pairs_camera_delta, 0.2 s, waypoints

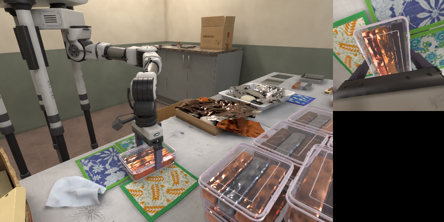R -59 145 609, 1 91 41, -58 -32 75, 105. Camera 1155, -2 -92 -40

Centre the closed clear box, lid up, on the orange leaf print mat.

position x=+8 y=-13 z=-24 rotation rx=-0.1 ry=+0.0 rz=+0.0 grip=-3
